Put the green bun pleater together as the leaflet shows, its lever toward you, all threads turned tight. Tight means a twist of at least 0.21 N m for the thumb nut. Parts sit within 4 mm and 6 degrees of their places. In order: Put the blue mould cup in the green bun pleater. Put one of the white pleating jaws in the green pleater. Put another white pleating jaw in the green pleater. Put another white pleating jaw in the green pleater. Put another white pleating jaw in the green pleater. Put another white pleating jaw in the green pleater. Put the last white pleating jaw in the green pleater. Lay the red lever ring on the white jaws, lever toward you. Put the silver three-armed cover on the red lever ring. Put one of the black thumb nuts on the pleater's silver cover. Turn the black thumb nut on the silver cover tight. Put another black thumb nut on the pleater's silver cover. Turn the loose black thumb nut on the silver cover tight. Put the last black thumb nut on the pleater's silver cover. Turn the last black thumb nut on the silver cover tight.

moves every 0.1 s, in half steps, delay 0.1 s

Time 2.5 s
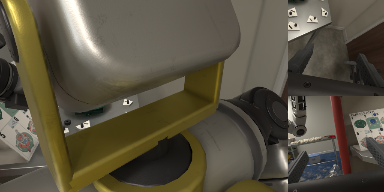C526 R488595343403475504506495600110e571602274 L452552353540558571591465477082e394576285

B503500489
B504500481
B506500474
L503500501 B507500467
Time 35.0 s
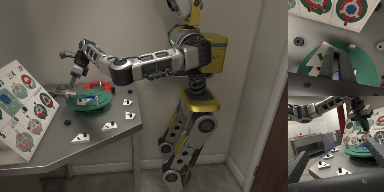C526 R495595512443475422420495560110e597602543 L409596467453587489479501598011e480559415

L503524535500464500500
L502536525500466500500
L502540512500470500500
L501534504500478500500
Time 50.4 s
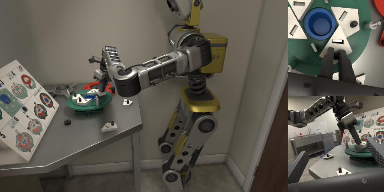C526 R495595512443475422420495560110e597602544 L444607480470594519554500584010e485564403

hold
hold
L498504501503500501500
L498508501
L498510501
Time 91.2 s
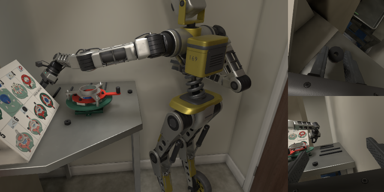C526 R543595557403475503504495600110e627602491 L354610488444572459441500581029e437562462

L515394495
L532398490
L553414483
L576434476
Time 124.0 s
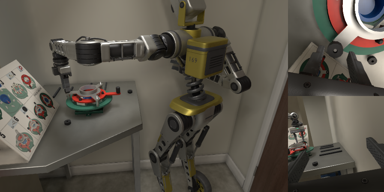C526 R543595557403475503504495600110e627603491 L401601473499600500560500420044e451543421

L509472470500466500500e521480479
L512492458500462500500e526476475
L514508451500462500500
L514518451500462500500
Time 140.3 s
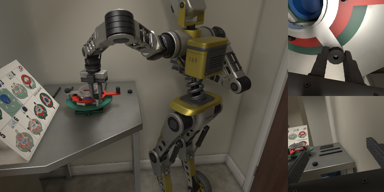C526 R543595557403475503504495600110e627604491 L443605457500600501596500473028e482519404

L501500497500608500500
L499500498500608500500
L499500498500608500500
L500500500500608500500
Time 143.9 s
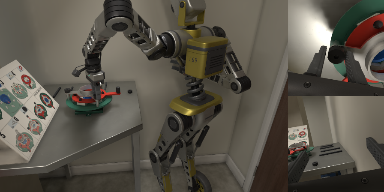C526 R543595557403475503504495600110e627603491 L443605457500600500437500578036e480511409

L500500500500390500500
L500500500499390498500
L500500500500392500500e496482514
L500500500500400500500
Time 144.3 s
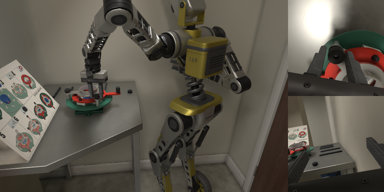C526 R543595557403475503504495600110e627604491 L443605457500600500400500507036e480507412

L500500500500438500500
L500500500500478500500
hold
hold
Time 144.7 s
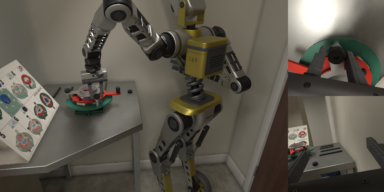C526 R543595557403475503504495600110e627603491 L443605457500600500405500469036e479504414

L500500500500546500464
L500500500500592500500
L502500499500608500500
L502500499500608500500e504526480
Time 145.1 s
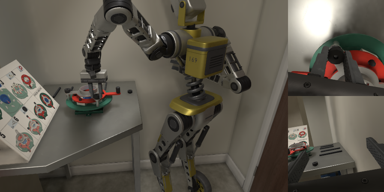C526 R543595557403475503504495600110e627603491 L443605457500600500401500512028e480506413

L502500499500610500500
L503500501500610500500
L503500501500610500500
L502500499500608500500
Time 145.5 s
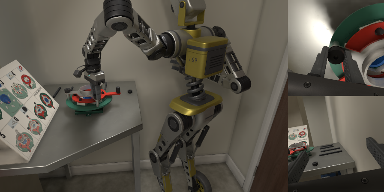C526 R543595557403475503504495600110e627603491 L443605457500600500442500581028e480511409

L502500499500608500500e504520486
L502500499500610500500
L502500499500610500500
L502500499500608500500
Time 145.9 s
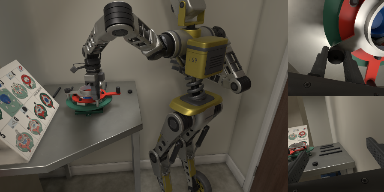C526 R543595557403475503504495600110e627603491 L443605457500600500521500598028e481514407

L502500499500608500500
L502500499500610500500e503518491
L502500499500610500500
L502500499500608500500
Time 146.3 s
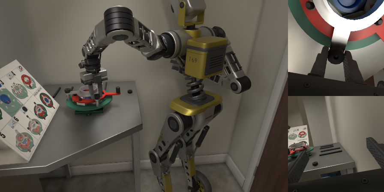C526 R543595557403475503504495600110e627604491 L443605457500600500586500551028e481517405

L502500499500608500500
L502500499500610500500
L502500499500610500500e503514491
L502500499500610500500
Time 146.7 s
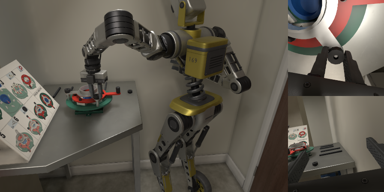C526 R543595557403475503504495600110e627604491 L443605457500600500596500471028e481520404

L502500499500608500500
L502500499500608500500
L500500500502610499500
L500500500502610499500e502512493
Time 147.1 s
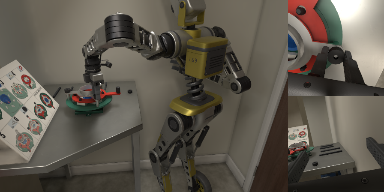C526 R543595557403475503504495600110e627604491 L443605457500600500544500410028e481522403

L500500500501608502500
L500500500501608502500
L500500500502610499500e503512495
L500500500502602499500
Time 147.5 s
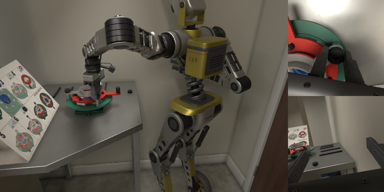C526 R543595557403475503504495600110e627603491 L443605457500600500464500407028e481524402

L500500500500564500500
hold
hold
hold
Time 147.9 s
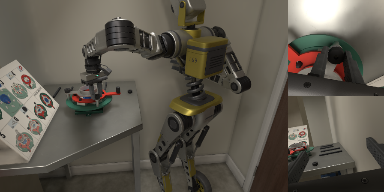C526 R543595557403475503504495600110e627603491 L443605457500600500431500427028e482525401

L500500500500454500510
L500500500500408500507
L500500500500392500500e499496503
L500500500500392500500
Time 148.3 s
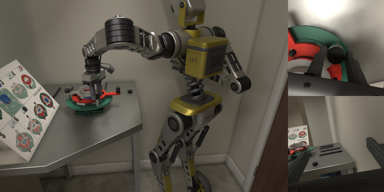C526 R543595557403475503504495600110e627603491 L443605457500600500469500405035e481524402

L500500500500392500500
L500500500500390500500
L500500500500390500500e501494502
L500500500500392500500
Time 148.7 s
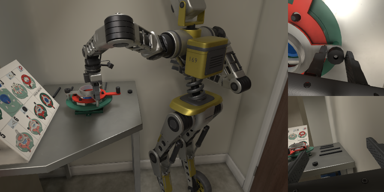C526 R543595557403475503504495600110e627603491 L443605457500600500549500413035e481522403

L500500500500392500500
L500500500500390500500
L500500500500390500500e499492504
L500500500500392500500
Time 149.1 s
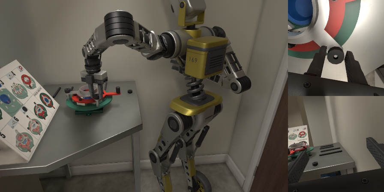C526 R543595557403475503504495600110e627603491 L443605457500600500597500477035e481520404

L500500500500392500500
L500500500500392500500
L500500500500392500500e501492504
L500500500500390500500
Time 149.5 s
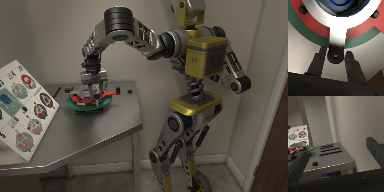C526 R543595557403475503504495600110e627603491 L443605457500600500583500555035e481518405

L500500500500390500500
L500500500500392500500
L500500500500392500500e498488507
L500500500500390500500
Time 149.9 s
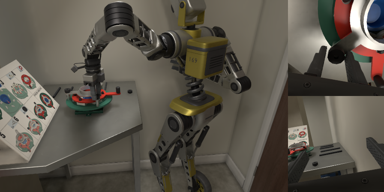C526 R543595557403475503504495600110e627604491 L443605457500600500516500599035e481515406

L500500500500390500500
L500500500500392500500
L500500500499392498500e499488509
L500500500499392498500
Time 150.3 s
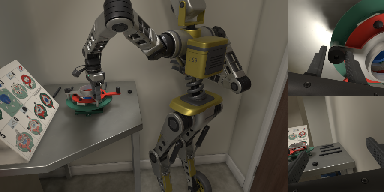C526 R543595557403475503504495600110e627603491 L443605457500600500438500578035e480511409

L500500500500392500500
L500500500500390500500
L500500500500390500500e496484514
L500500500500398500500
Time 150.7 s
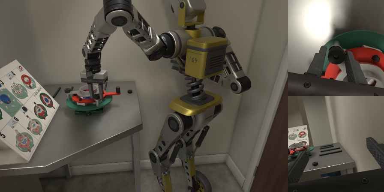C526 R543595557403475503504495600110e627604491 L443605457500600500400500497035e480507412

L500500500500438500500
L500500500500478500500
L500500500
hold
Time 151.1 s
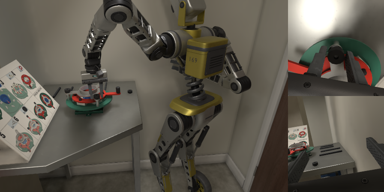C526 R543595557403475503504495600110e627603491 L443605457500600500405500469035e479505414

L500500500500510500465
L500500500500548500500
L500500500500588500500
L502500499500606500500
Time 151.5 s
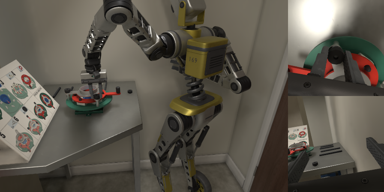C526 R543595557403475503504495600110e627603491 L443605457500600500400500493029e480506413

L503500501500608500500e502524480
L503500501500610500500
L503500501500610500500
L502500499500610500500
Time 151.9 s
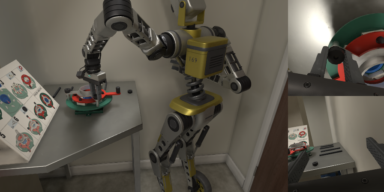C526 R543595557403475503504495600110e627603491 L443605457500600500427500569029e480510409

L502500499500610500500e504520486
L502500499500610500500
L502500499500610500500
L502500499500610500500
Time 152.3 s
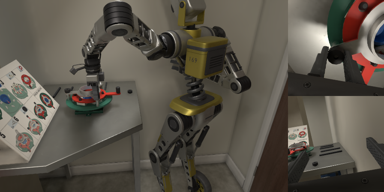C526 R543595557403475503504495600110e627603491 L443605457500600500502500600029e480514407

L502500499500610500500
L502500499500610500500e505516488
L502500499501610502500
L502500499501610502500
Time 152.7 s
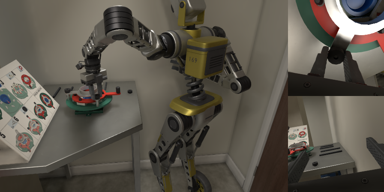C526 R543595557403475503504495600110e627603491 L443605457500600500575500566029e481517405

L502500499500610500500
L502500499500610500500
L502500499500612500500e502514493
L501500497500612500500
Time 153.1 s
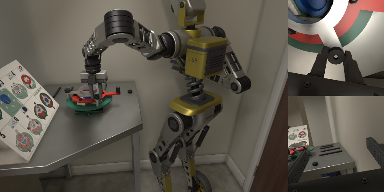C526 R543595557403475503504495600110e627603491 L443605457500600500599500488029e481519404

L501500497500610500500
L501500497500610500500
L500500500500610500500e500512494
L500500500500610500500
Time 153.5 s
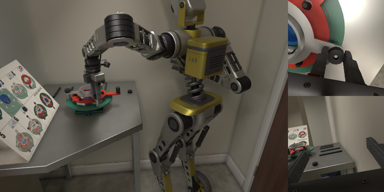C526 R543595557403475503504495600110e627604491 L443605457500600500558500418029e481522403

L500500500501610502500
L500500500501610502500
L500500500500602500500e501510496
L500500500500564500500
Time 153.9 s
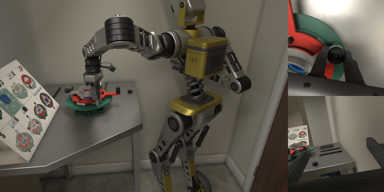C526 R543595557403475503504495600110e627603491 L443605457500600500480500402029e481523402

L500500500500524500500
hold
hold
L500500500500530500500
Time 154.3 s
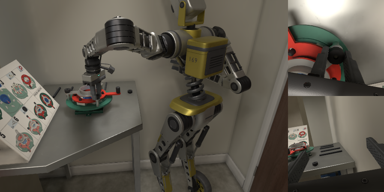C526 R543595557403475503504495600110e627603491 L443606457500600500462500408028e482525402

L500500500500554500500
L500500500500540500500
hold
hold
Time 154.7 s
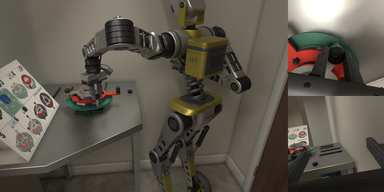C526 R543595557403475503504495600110e627603491 L443606457500600500440500420027e482525401

L500500500500524500500
L500500500500544500500
L500500500500534500500
hold
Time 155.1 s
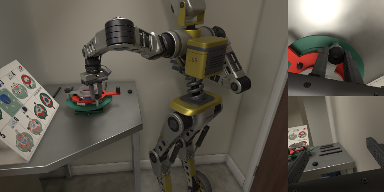C526 R543595557403475503504495600110e627603491 L443606457500600500427500432027e482525401

hold
L500500500500504500517
hold
hold
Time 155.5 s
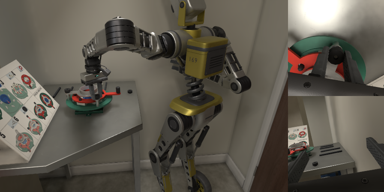C526 R543595557403475503504495600110e627603491 L443606457500600500425500433041e482525401

hold
L500496500
L501480502500498500500e507504496
L503460503500492500500e513502494
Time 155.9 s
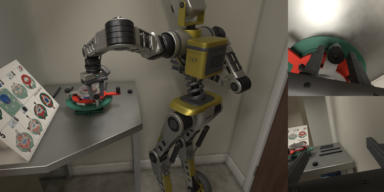C526 R543595557403475503504495600110e627603491 L443605457500600500425500434044e482525401

L509448516500480500500
L517446532500470500500
L526462548500464500500
L532478559500462500500
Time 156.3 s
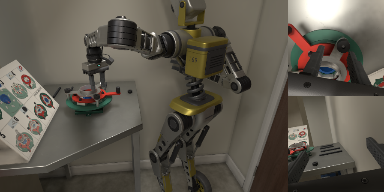C526 R543595557403475503504495600110e627603491 L446594462500600500437500422044e483525401

L534492567502462499500
L535502569502464499500
L534508567500464500500
L534512567500462500500
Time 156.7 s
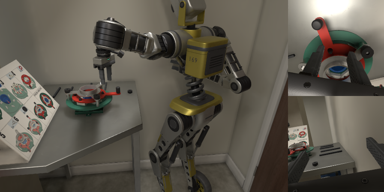C526 R543595557403475503504495600110e627603490 L453592476499600500461500408044e472526406

L533516565502462499500
L533520565502462499500
L531524566500462500500
L531526566500462500500
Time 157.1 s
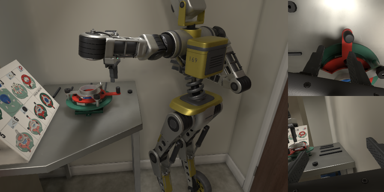C526 R543595557403475503504495600110e627603490 L461596490499600500488500401044e455536417

L535528562502462499500
L534528561502462499500
L534532561500462500500
L532536561500462500500
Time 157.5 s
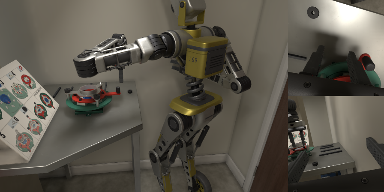C526 R543595557403475503504495600110e627603490 L468602504500600500517500401044e442559436

L532540559500462500500e490558581
L528542554500462500500e495536571
L526546548500464500500e502534558
L522550541502466499500e506528544
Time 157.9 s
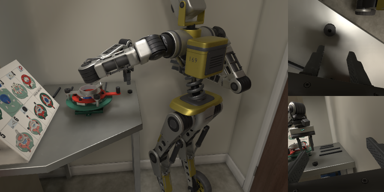C526 R543595557403475503504495600110e627603491 L474611516499600499544499410044e440572454

L515548527502474499500e503514524
L506538513501482502500e500508506
L501520504
L500506500
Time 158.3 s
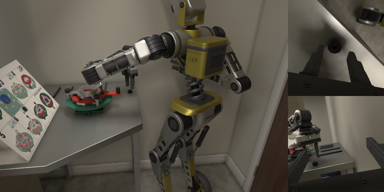C526 R543595557403475503504495600110e627603491 L477621521499600499559500420044e441577461

hold
hold
L498512501501500497500
L497526503
L497528503
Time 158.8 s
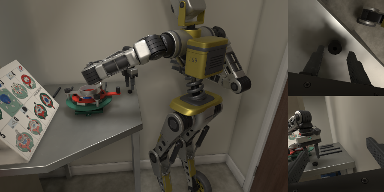C526 R543595557403475503504495600110e627603491 L477622522500600500559500420044e441577460

L499524503502500499500
L500520500
L500518500
hold
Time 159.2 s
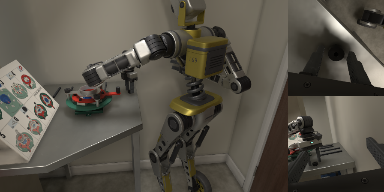C526 R543595557403475503504495600110e627603491 L477628522500600501560500420044e442579459

hold
L500500500
hold
L500500500500500500460
L500500500500500500460
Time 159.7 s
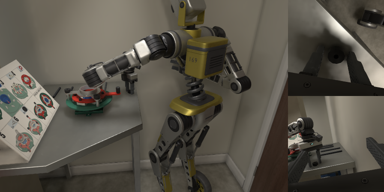C526 R543595557403475503504495600110e627603491 L477629522500600501559500420044e442579458

L500500500500500500465
hold
L499496498
L497478499500498500500
L493460498500492500500
